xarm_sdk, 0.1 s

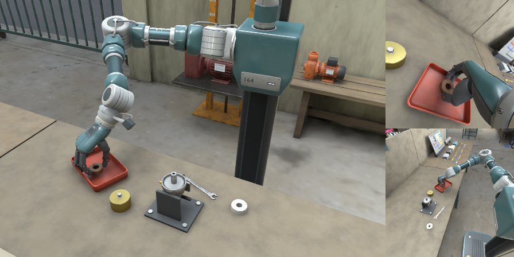R 534 -377 32, 2 0 -100, 85 -53 2, 36, tips 15 18 124, 24 69 125, 6 69 125, -10 43 56, -22 41 51. Camera 1126 168 686, -77 -30 -56, -37 93 1
arm.set_servo_cartesian([533.5, -377.0, 31.8, 178.8, -0.5, 57.8])
arm.set_gripper_position(319)
arm.move_thumb(15.3, 18.0, 124.2)
arm.move_index(23.9, 68.9, 125.0)
arm.move_middle(5.7, 69.0, 125.5)
arm.move_ring(-10.0, 43.0, 56.0)
arm.move_little(-21.8, 41.2, 51.2)

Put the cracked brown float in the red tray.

arm.set_servo_cartesian([526.1, -374.8, 31.5, 179.8, -0.6, 57.9])
arm.set_gripper_position(185)
arm.move_thumb(15.5, 29.5, 122.4)
arm.move_index(23.5, 65.2, 124.3)
arm.move_middle(6.6, 64.0, 124.6)
arm.move_ring(-10.1, 43.2, 55.6)
arm.move_little(-21.4, 41.2, 51.3)
